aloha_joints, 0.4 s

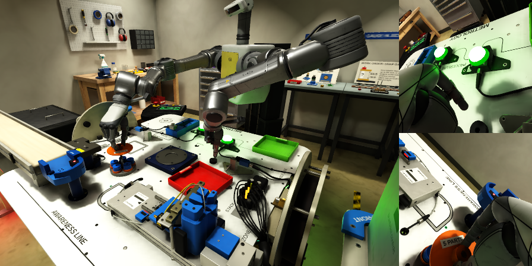R joints 89 -3 -74 56 67 -52 28, 670 316 108, 0 -1 -100, 59 81 0, 11, tips 15 31 134, 16 69 135, 7 48 68, -11 47 60. L joints -5 106 -14 138 127 -51 -80, 317 367 61, 0 0 -100, 23 97 0, 25, tips 14 -22 134, 16 -80 136, 7 -47 80, -11 -43 71. Torso joints 711. Base. Camera 563 1048 450, -24 -88 -40, -97 26 0
[-0.089, 1.848, -0.245, 2.402, 2.225, -0.894, -1.395, 0.24, 0.014, -0.022, 0.134, 0.016, -0.080, 0.136, 0.007, -0.047, 0.080, -0.011, -0.043, 0.071, 1.547, -0.054, -1.294, 0.980, 1.174, -0.914, 0.485, 0.11, 0.015, 0.031, 0.134, 0.016, 0.069, 0.135, 0.007, 0.048, 0.068, -0.011, 0.047, 0.060, 0.711, 0.000, 0.000, 0.000]

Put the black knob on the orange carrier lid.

[-0.088, 1.848, -0.245, 2.402, 2.225, -0.895, -1.396, 0.24, 0.014, -0.022, 0.134, 0.016, -0.079, 0.135, 0.007, -0.047, 0.080, -0.011, -0.043, 0.071, 1.554, -0.062, -1.323, 0.946, 1.236, -0.875, 0.467, 0.00, 0.017, 0.047, 0.130, 0.019, 0.053, 0.130, 0.007, 0.048, 0.068, -0.011, 0.047, 0.060, 0.711, 0.000, 0.000, 0.000]
